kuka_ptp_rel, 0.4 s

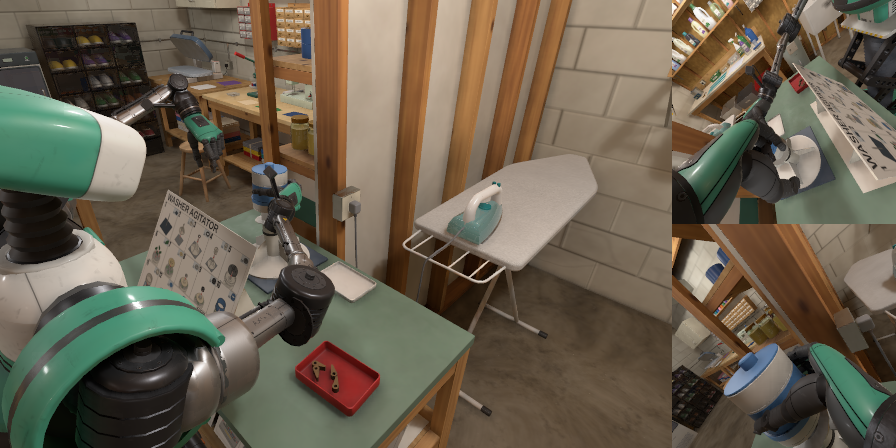R joints 75 -9 -81 55 5 -18 144, 595 313 257, 10 97 -24, 100 -9 3, 90, tips 24 -8 124, 21 98 125, 3 96 126, -12 93 122, -28 94 107. L joints 104 66 -81 58 122 -106 -82, 472 450 324, 0 1 -100, -11 99 1, 28, tips 16 -17 124, 15 -76 125, 6 -43 74, -10 -40 66, -21 -39 60. Torso joints 293. Base. Camera -11 -541 738, 61 61 -50, 71 -71 0

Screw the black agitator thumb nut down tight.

R: PTP_REL {A1 -0.81, A2 0.99, A3 0.54, A4 2.79, A5 -0.95, A6 -1.67, A7 -0.03}
R: GRIP(74.7)
L: PTP_REL {A1 0.05, A2 0.40, A3 0.07, A4 0.63, A5 0.07, A6 0.08, A7 0.24}
L: GRIP(27.6)
